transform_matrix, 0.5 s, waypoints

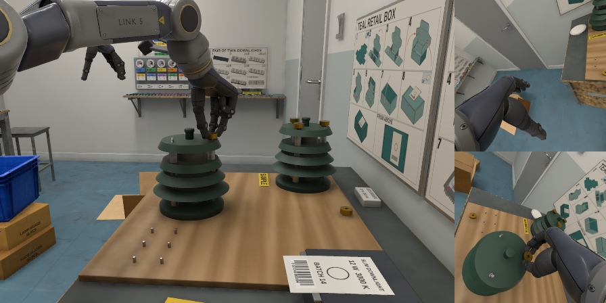R 473 -239 188, 0 0 -100, 95 30 0, 17, tips 15 31 124, 24 62 125, 6 64 125, -10 41 57, -22 41 52. L 435 273 289, 0 0 -100, -100 0 0, 96, tips 15 12 123, 21 -106 124, 4 -106 125, -13 -107 122, -28 -104 102. Base. Camera 67 -813 321, 60 76 -25, 79 -62 0
right matrix: -0.299 0.954 -0.003 0.473 0.954 0.299 0.002 -0.239 0.003 -0.002 -1.000 0.188; gripper: 0.017; thumb: 0.015 0.031 0.124; index: 0.024 0.062 0.125; middle: 0.006 0.064 0.125; ring: -0.010 0.041 0.057; little: -0.022 0.041 0.052
left matrix: 0.000 -1.000 -0.002 0.435 -1.000 0.000 0.001 0.273 -0.001 0.002 -1.000 0.289; gripper: 0.096; thumb: 0.015 0.012 0.123; index: 0.021 -0.106 0.124; middle: 0.004 -0.106 0.125; ring: -0.013 -0.107 0.122; little: -0.028 -0.104 0.102
base: 0.000 0.000 0.000

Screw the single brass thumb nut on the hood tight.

right matrix: 0.629 0.777 -0.005 0.473 0.777 -0.629 -0.001 -0.239 -0.004 -0.003 -1.000 0.187; gripper: 0.002; thumb: 0.017 0.043 0.120; index: 0.023 0.057 0.123; middle: 0.006 0.056 0.122; ring: -0.010 0.043 0.056; little: -0.021 0.041 0.051
left matrix: 0.000 -1.000 -0.001 0.436 -1.000 0.000 0.000 0.274 0.000 0.001 -1.000 0.289
